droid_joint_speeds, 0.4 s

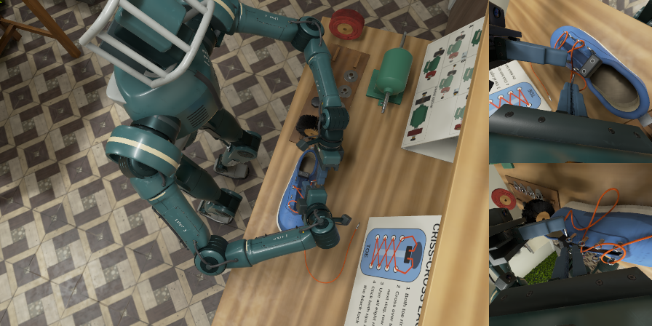R joints 49 32 -43 81 -78 98 25, 444 -106 134, -39 65 -65, 9 -67 -73, 8. L joints 64 21 -73 89 -100 62 -97, 479 -62 113, 5 -60 -80, -37 73 -57, 3. Torso joints 407. Base. Camera 471 -415 1252, -19 28 -94, 94 32 -10

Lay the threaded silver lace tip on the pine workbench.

[0.00, 0.00, 0.00, 0.00, 0.00, 0.00, 0.00, 0.92, 0.00, 0.00, 0.00, 0.00, 0.00, 0.00, -0.01, 1.00, 0.000, 0.000, 0.000, 0.000]
